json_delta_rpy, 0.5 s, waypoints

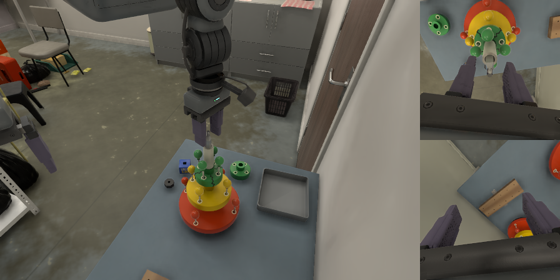R 376 -380 1149, 0 0 -100, 0 100 0, 94. L 408 -24 1072, 0 0 -100, 17 -99 0, 42. Base. Camera 744 -276 1429, -59 45 -67, 61 79 -1

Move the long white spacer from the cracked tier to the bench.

{"right": {"position": {"x": 0.1, "y": 0.0, "z": 0.0}}, "left": {"position": {"x": -0.5, "y": -0.1, "z": -46.4}, "rotation": {"roll": 0.0, "pitch": -0.1, "yaw": 0.1}}, "base": {"forward": -0.3, "left": 0.0, "turn_left": 0.0}}
